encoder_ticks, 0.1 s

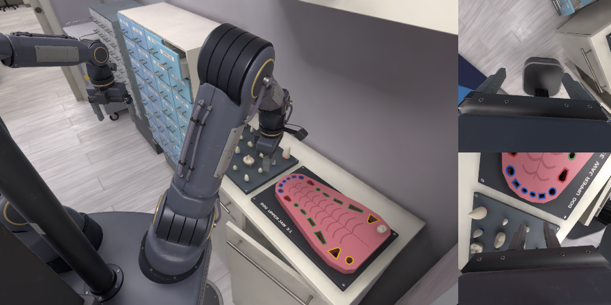R joints -1 9 -29 113 -18 51 93, 347 -388 873, 0 -1 -100, -94 33 0, 33. L joints -22 24 -5 93 -18 70 25, 456 133 955, 0 0 -100, 0 -100 0, 110. Torso joints 427. Base. Camera -257 -352 1454, 74 11 -66, 11 -99 -4
2035,2152,1722,3331,1842,2631,3103,33,1797,2325,1994,3106,1840,2844,2332,110,427,0,0,2048

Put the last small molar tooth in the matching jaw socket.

1962,2193,1743,3332,1847,2621,3299,33,1798,2325,1994,3106,1840,2844,2332,110,427,0,0,2048
